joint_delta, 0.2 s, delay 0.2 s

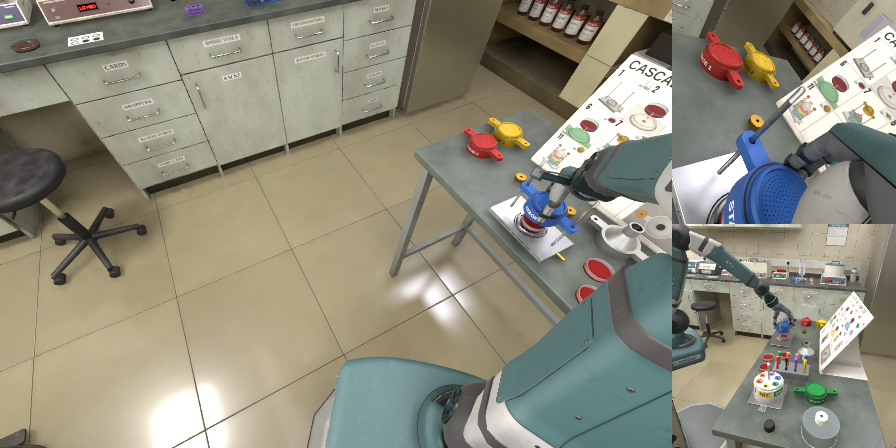R joints 23 8 120 14 1, 526 -183 891, 0 1 -100, 91 -41 0, 72, tips 15 5 125, 21 93 128, 4 92 125. Torso joints 477. Base. Head 12 54. Camera 11 188 1419, 57 12 -81, 20 -98 0

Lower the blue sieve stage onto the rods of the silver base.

R500545526429500485t502539494i499482501m501482498 B500500500
